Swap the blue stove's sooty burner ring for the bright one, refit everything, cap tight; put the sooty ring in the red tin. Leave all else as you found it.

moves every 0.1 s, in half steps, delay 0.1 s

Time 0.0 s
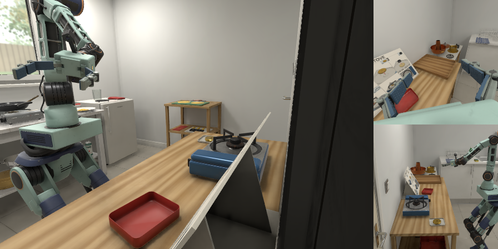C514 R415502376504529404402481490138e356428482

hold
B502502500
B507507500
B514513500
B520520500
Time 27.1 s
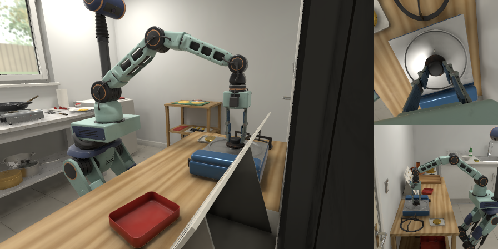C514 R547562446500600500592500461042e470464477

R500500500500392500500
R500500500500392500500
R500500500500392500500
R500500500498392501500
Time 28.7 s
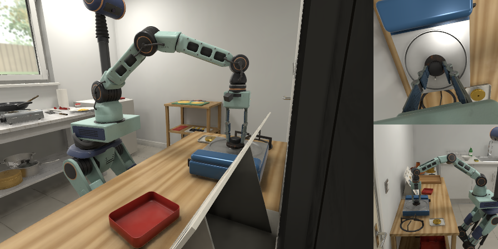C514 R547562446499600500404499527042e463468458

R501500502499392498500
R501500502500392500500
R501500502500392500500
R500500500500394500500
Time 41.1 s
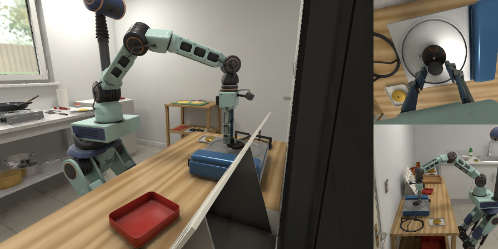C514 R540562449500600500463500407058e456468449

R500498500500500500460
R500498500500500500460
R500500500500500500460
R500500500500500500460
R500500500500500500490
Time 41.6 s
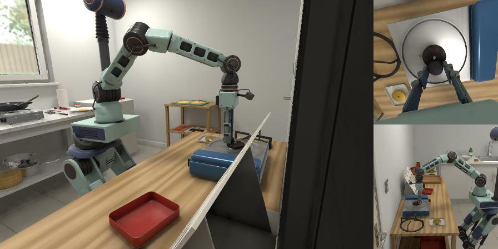C514 R540562450500600500463500407043e455468449

R500500500500500500490
R500500500500500500490
hold
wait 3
R496490501
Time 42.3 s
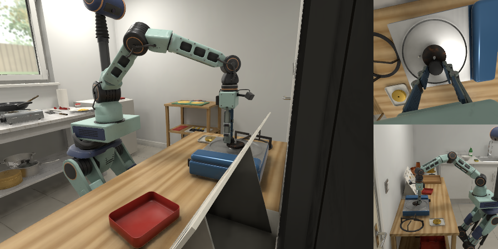C514 R540562449500600500463500407043e455468449

R488482502
R471484509
R460496513
R464506511
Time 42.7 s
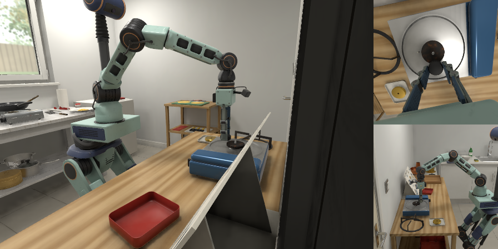C514 R536560451501600500463500407043e453464449

R474516510
R487528505
R496536501
R498532501
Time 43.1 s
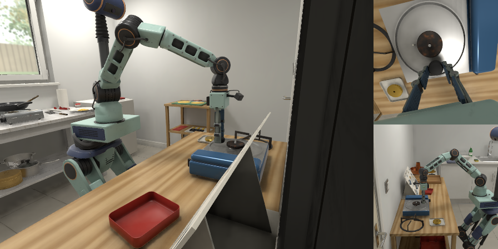C514 R531564452500600500463500407043e449462449

R500520500
hold
R500504500
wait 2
R500504500500500500511
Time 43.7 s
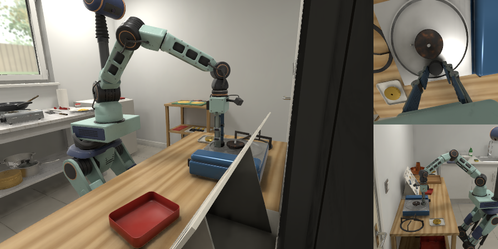C514 R531567452500600500463500407043e450463448

hold
hold
hold
hold
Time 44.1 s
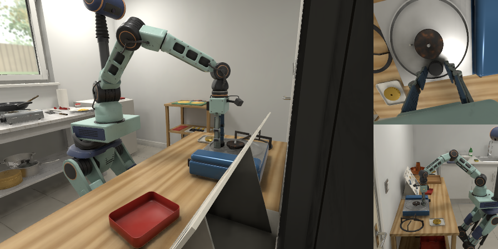C514 R531568452500600500463500407054e450463448

hold
R500476500
R502456499499500498500
R504456499497498493500
R507470497494498485529
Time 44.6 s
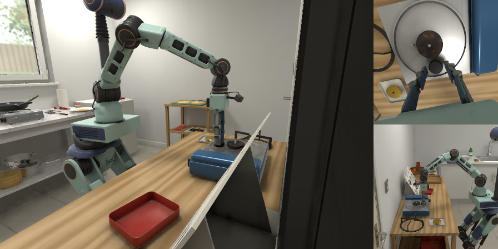C514 R531563452501600500463500407054e449461449

R512480493492496478500
R516486492490496472500
R518490491489496470500
R516488492488494468500
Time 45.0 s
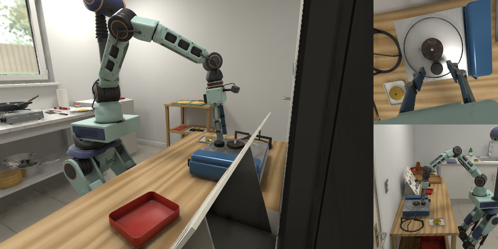C514 R534558451517598494465500406074e442454451

R516488492489494466500
R517488494490494467500e469470520
R518488491490494467500
R518488491490494467500
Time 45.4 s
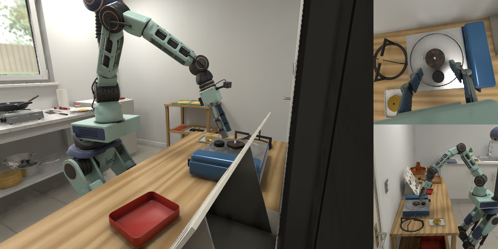C514 R538556449540591487469500405083e434447456

R513490495492496473500
R514492497493496477500
R506498498496496482500e513482559
R498502501497498491500e499496509
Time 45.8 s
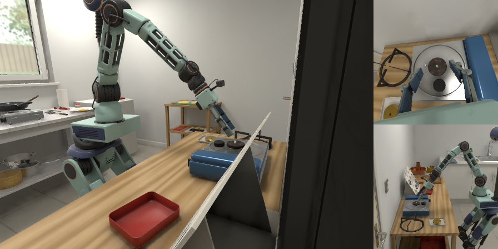C514 R541554447559579483472500404083e434441467

R502496499497500491500e483510461
R509490495498500490500e484510463
Re493504486
hold
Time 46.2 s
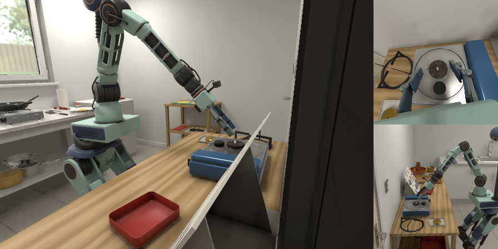C514 R542553447565574482473500404083e432441465

hold
hold
R507518497
R515536494
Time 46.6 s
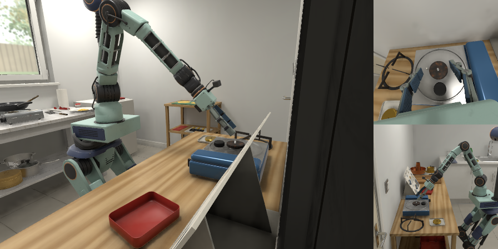C514 R542553447565573482473500404083e432442464

R518544491
R515542494
R509536497
R506526498
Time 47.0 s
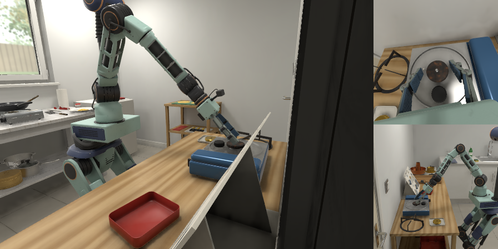C514 R545563446565574482473500404083e436449455

R502514499
hold
R500500500
hold
R500500500499500498460
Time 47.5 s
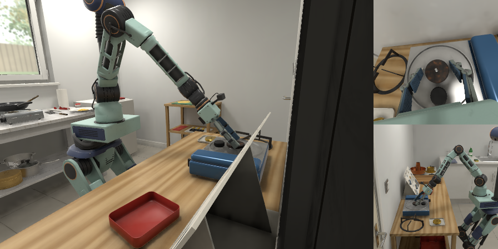C514 R546565446565573482473500404083e438452451

R500500500499500498460
R500500500500500500460
R500500500500500500460
R500500500500500500490
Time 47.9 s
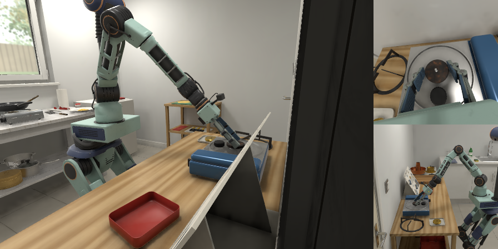C514 R546565445566573482473500404069e438452450

R500500500500500500490
R500500500500500500490
hold
hold
hold
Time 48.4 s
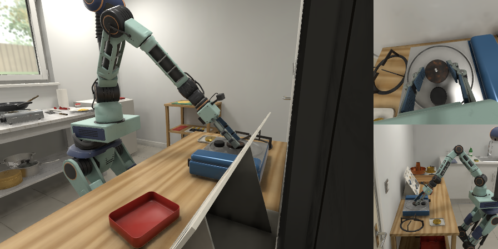C514 R546565446566573482473500404068e437452450

hold
R500482500
R500464500
R500458500
R500464500
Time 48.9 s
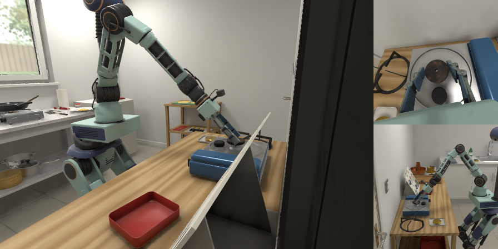C514 R546560446566573482473500404068e436449454

R500478500
R500492500
hold
hold
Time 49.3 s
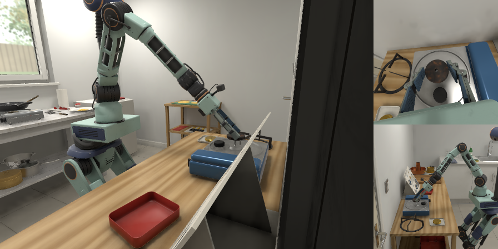C514 R546557446566573482473500404068e435445459

R496482495501502502500
R489464489
R483462483500506500500
R475478473500510500500
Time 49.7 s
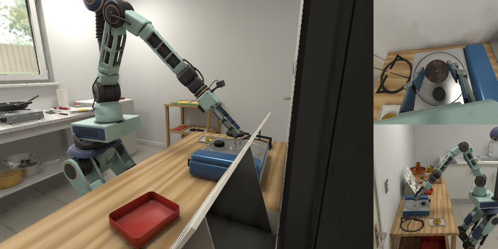C514 R545552444565573481472500404068e435442466

R462488455501516502500
R447490439501522502500
R437494428501526502500
R429498420500528504500
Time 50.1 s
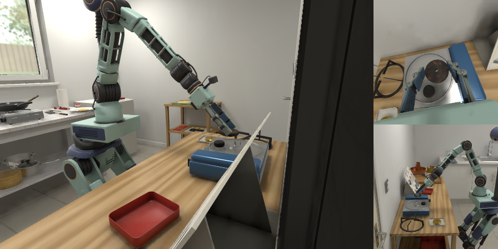C514 R535549433561574473459501409068e431438471

R429500418500530504500
R429500420501530502500
R429500418501530502500
R426502417501530502500
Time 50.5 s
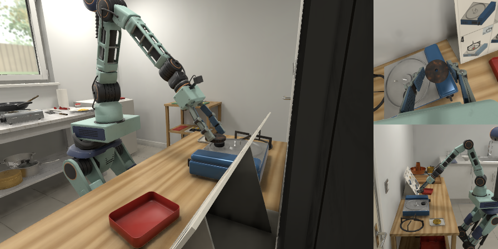C514 R520549415553575461440500420068e426436473

R427504418501530502500
R429504418501528502500
R429506418499528503500
R429512418499530503500
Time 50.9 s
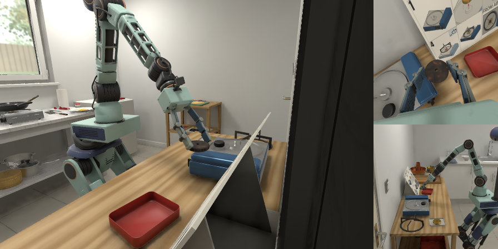C514 R504549397542576451424500435068e423436471

R430516421498530501500
R430522421499528498500
R433528423497528499500
R433536424497528499500
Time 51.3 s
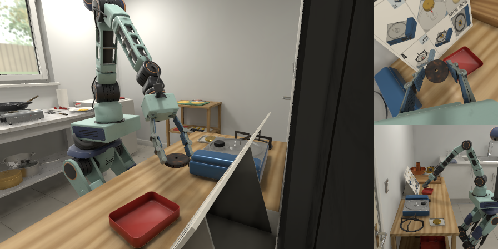C514 R488554380531576443412500452068e423438466

R437540428495526498500
R440542431495524498500
R452538445497518497500
R464534462497514499500
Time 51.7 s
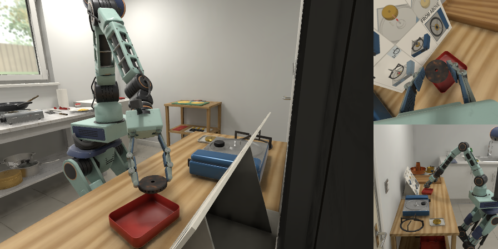C514 R475563365520574436405500470068e424443455

R480534480
R493534492498504501500
R499522496
R500506500
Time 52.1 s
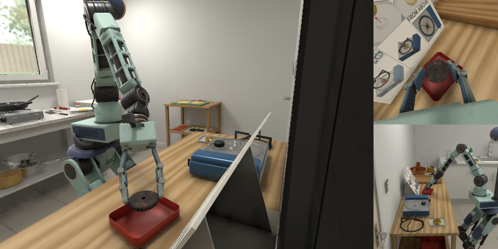C514 R471570361517573434403500475068e423449447

hold
hold
hold
R500520500
R500540500
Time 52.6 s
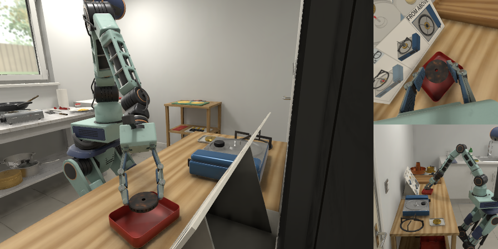C514 R471570361517573434403500475068e423449446

R502546499
R502540499
R500530500
R500518500
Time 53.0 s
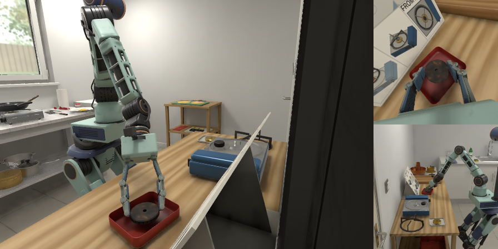C514 R471579361517573434403500475068e423455440

R501508502
R499502503502500499500
hold
hold
R500502500500500500510
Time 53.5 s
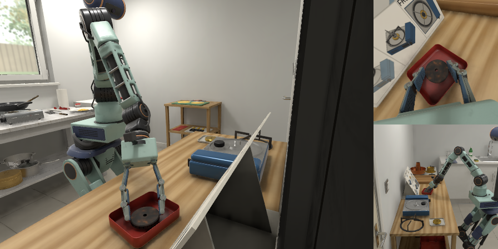C514 R471581361517573434403500475068e423456438

R500502500500500500509
hold
hold
hold
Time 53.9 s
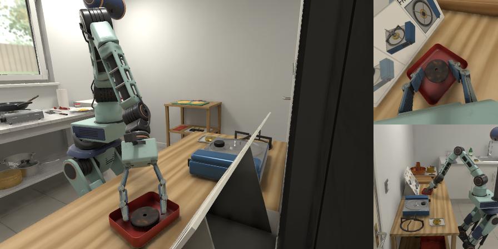C514 R471582361517573434403500475078e423456438

hold
R500476500
R500452500
R503440507502498499500
R506444515503496501500
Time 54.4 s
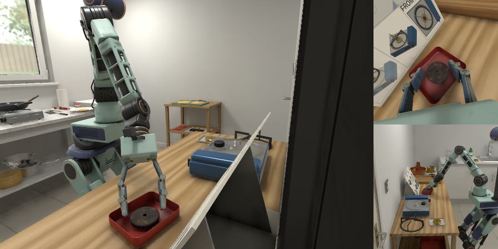C514 R471577361517573434403500475078e423453442

R510450533503490503500e497462548
R518456553504484505505e494462553
R524454570505480507500e497458567
R529450583505478507500
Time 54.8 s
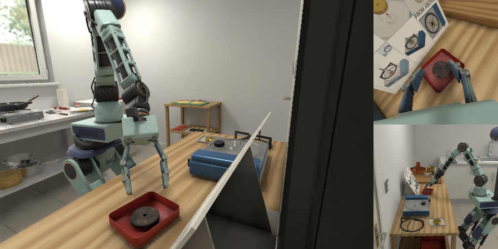C514 R473565368521575437405499468081e422444453

R530450587507476506500
R529456583507476506500
R532462586507474506500e470472556
R533466594504472505500e456476542
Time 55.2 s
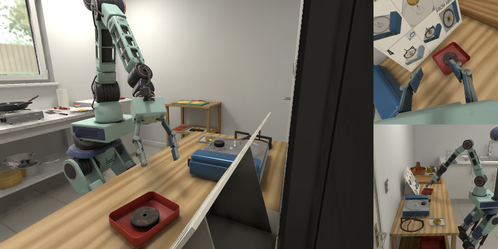C514 R480555385528578444412497452083e421436470

R532472597504470505500e458480541
R535480600505468502500
R536488602505468502500
R536490602505468502500
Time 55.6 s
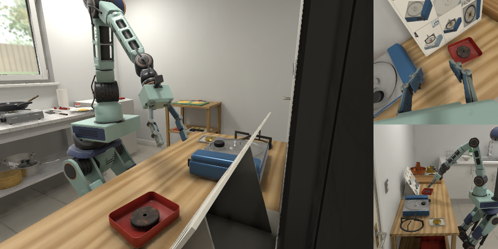C514 R487548406537581454425496434083e412431480

R537496604504468500500
R536500602504468500500
R537504604504468500500
R538504603506466500500
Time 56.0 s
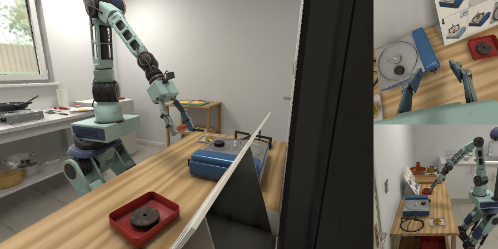C514 R494546428545582465442497418083e408429487

R539504605506466500500e480500482
R536504602506468498500e482504468
R537504604506468498500e488506462
R537506604504466499500e498506460
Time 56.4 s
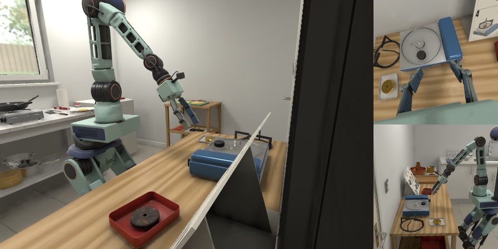C514 R502547451552583479463500407083e405429487

R536510602504466499500e509508462
R536516602504468499500e523508470
R532518591503472497500e532506482
R526518580501476497500e537504495
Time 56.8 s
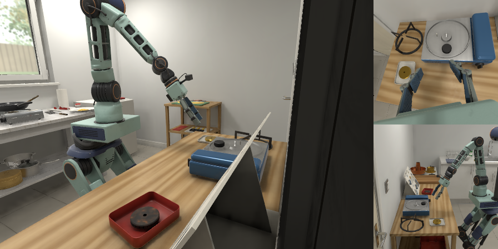C514 R510549473556582494487501401083e407430481

R521518569501480497500e537504508
R518518555501484497500
R515518541501486497500
R511514534501488497500
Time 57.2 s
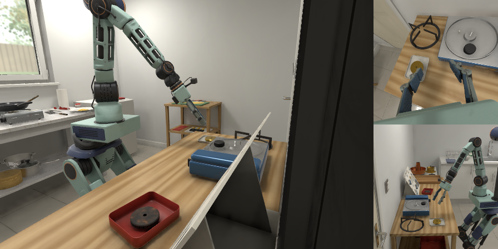C514 R515553488558581503502502400083e415431483

R510514533501490497500
R511512534499490496500
R514514537499490496500
R516520548500486496500
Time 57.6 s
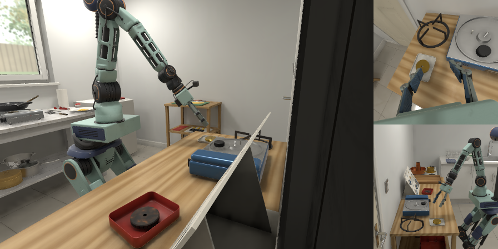C514 R518556495559580508511502401083e421431489

R519526557500484496500
R522530560498484494500e552514530
R522534558498484494500e554516535
R520536548500486496500e554520535
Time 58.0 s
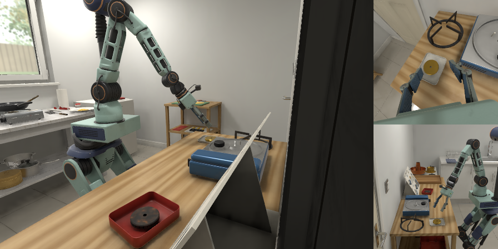C514 R522561506561578514522501402083e430433494

R517536530e548520531
R514530514500498500500e537518525
R508516504e519510512
Re505502502
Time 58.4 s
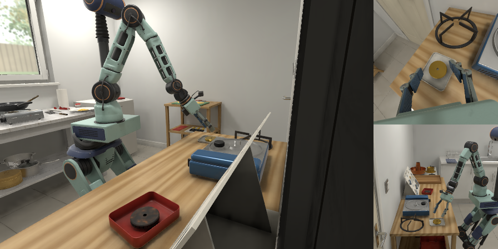C514 R526569513561577518528500404083e441438500

hold
hold
hold
R505518502e519512512
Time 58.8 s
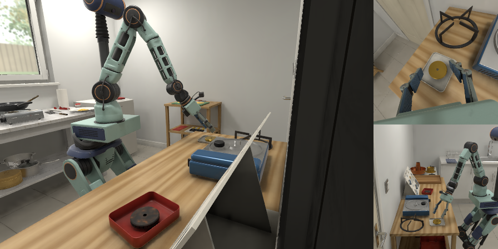C514 R526569513561577518528500404083e442438501

R511538502e541524525
R516548503e550530532
R514544503e547532534
R510536503e535528530
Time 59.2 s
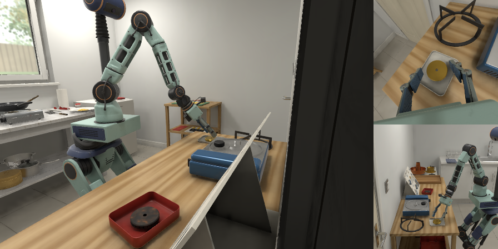C514 R529577514561577518528500404083e449442505

R504526500e523520521
R502514499e513510512
R500504500e504504505
Re501500502
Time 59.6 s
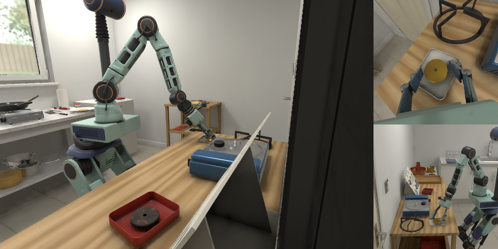C514 R530582514561577518528500404083e454446509

hold
hold
R500500500500498500460
R500500500500498500460
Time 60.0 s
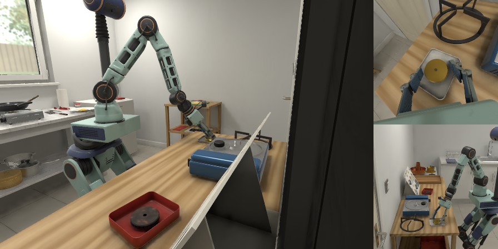C514 R530582514561577518528500404083e455446510

R500500500500500500460
R500500500500500500460
R500500500500500500490
R500500500500500500490
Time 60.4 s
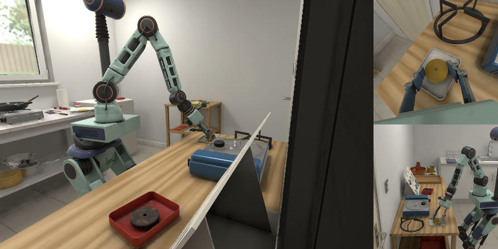C514 R530582514561577518529500404069e455446509

R500500500500500500490
hold
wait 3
R500484500e485490506
R500468500e470482507
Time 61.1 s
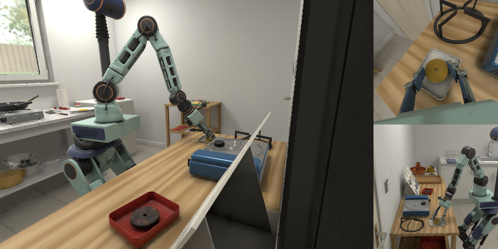C514 R530582514561577518528500404069e455446509

R500462500e468478499
R500468500
R500482500
hold
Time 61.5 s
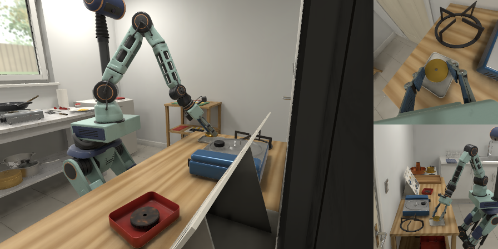C514 R530574514561577518528500404069e448442509

hold
hold
hold
R502476493500502500500
R504454483500504500500
